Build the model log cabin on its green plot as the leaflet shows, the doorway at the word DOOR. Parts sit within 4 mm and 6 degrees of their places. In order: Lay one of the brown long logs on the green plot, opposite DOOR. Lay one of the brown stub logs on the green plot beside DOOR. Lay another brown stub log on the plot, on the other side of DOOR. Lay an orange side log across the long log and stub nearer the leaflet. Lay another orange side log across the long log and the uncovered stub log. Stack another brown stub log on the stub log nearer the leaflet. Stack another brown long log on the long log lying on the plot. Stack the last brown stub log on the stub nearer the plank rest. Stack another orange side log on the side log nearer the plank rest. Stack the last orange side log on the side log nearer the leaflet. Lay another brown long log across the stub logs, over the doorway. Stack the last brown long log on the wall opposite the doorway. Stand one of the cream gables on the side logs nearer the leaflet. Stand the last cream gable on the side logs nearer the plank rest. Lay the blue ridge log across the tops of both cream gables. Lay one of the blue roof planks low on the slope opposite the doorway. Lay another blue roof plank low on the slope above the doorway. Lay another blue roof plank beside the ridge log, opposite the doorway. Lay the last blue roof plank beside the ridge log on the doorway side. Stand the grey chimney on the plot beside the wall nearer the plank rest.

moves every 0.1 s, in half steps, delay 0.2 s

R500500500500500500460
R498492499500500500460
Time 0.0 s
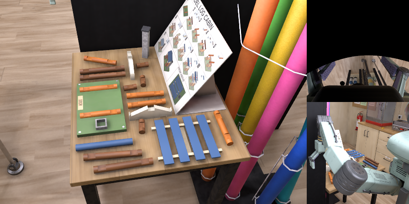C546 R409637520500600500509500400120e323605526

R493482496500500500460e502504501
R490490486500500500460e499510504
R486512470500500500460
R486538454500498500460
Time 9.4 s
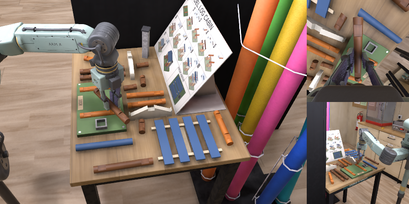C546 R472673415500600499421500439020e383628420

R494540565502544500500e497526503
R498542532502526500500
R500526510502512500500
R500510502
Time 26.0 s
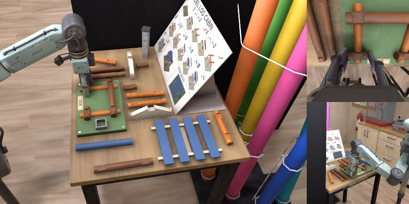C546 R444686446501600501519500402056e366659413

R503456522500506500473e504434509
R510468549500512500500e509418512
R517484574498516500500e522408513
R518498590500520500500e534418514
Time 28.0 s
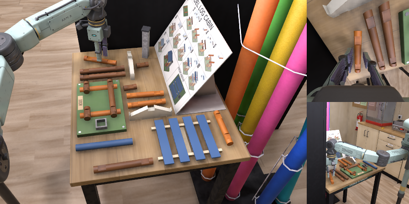C546 R452686492500600500481500402029e393636424

hold
R500500500
hold
R500500500500500500471
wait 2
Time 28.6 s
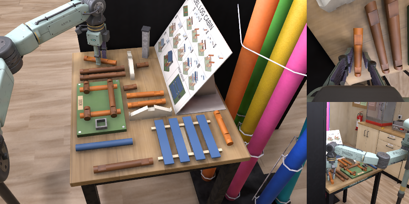C546 R450690492500600500481500402029e392638424

hold
hold
hold
hold
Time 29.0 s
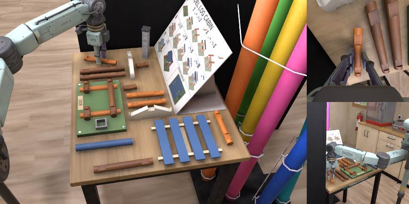C546 R450690492500600500481500402021e392638424

hold
R500496500
R500482498
R501464489500498500500e493478498
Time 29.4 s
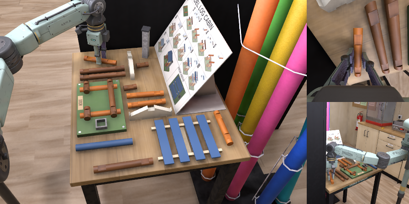C546 R450690492500600500481500402020e392638424

R503454462500490500500e473472492
R506452435500482500500e455476486
R507462412500478500500e447486484
R510468399498474500500e448486482
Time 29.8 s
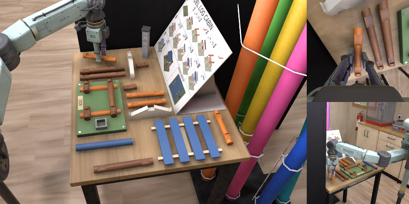C546 R451684488500600500484500401020e389634423

R511478394498472499500e452492483
R511486394498472499500e457498484
R510494399496476499500e468498487
R510502409496480501500e472500488
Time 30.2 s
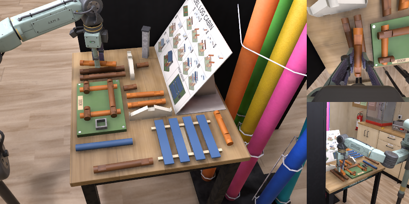C546 R453677468500600502503502400020e378632419

R507514436498486500500e484506494
R505524464498492500500e489514497
R502520485e496510499
hold
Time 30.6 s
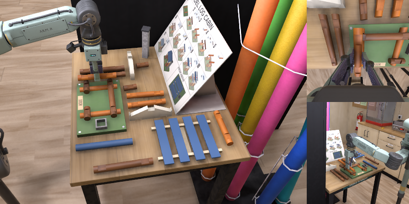C546 R455677450500600501517501401020e372631417

hold
hold
R500508500502498500500
R500516500
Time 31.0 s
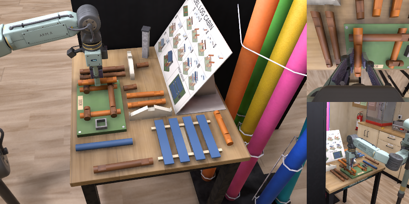C546 R455680448500600500519500402020e372633417

R500518500
R500512502
R500508502
R500504500500500500510
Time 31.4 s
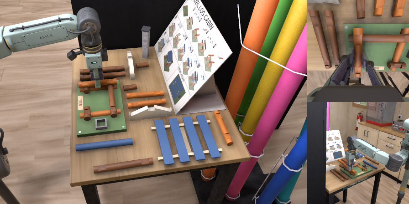C546 R455682448500600501519501402020e371634417

R500502500500500500507
hold
hold
hold
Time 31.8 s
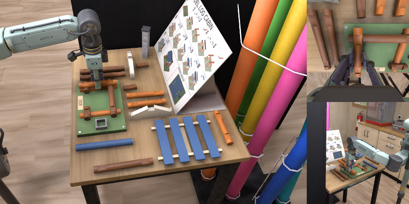C546 R455683448500600501519501402025e371635417

hold
R502480500
R509460496
R533454485
R562462476500500502503e552472518
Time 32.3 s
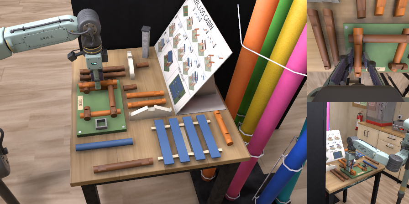C546 R455682448500600501519501402027e371634417

R587484470e572476523
R600502465500498500500e584486524
R604516462e584504522
R604524462e589508519
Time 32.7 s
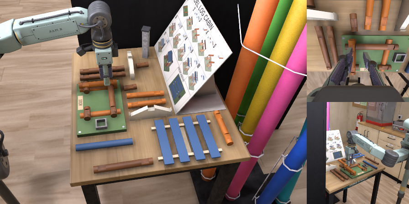C546 R467674444499600501519501402030e382629420

R604528462e592506514
R598528463e587510509
R574526473500500498500e565510504
R549522482
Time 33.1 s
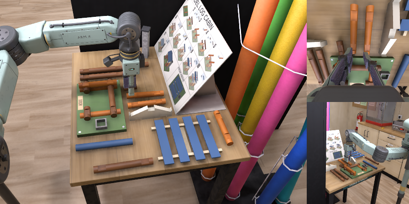C546 R490679436499600501520501402030e401629424

R523512492
R508504498
hold
hold
